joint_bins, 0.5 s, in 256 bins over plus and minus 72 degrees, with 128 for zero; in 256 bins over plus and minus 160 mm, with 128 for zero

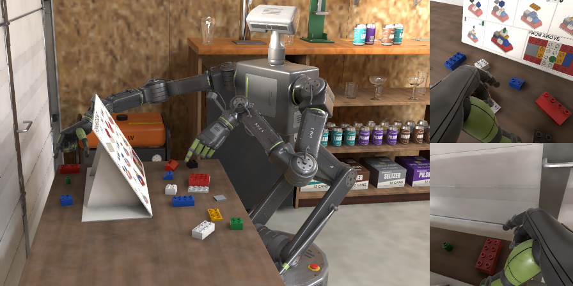R joints 73 40 -73 58 70 -32 67, 741 -272 792, 37 61 -70, 86 -52 0, 61, tips 15 -5 124, 15 99 125, 6 44 74, -10 40 66, -22 39 59. L joints 47 26 -51 132 23 -102 96, 439 34 812, 17 -47 -86, -94 -34 0, 61, tips 15 5 124, 15 -99 125, 6 -44 74, -10 -40 66, -21 -39 60. Torso joints 243. Base. Camera 1483 1305 1382, -63 -71 -31, -75 66 2

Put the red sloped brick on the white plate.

128 128 128 128 128 128 128 164 128 128 128 128 128 128 128 128 128 128 128 128 128 128 128 134 93 109 99 100 109 152 163 128 128 128 128 128 128 128 128 128 128 128 128 128 128 128 128 128 128 128
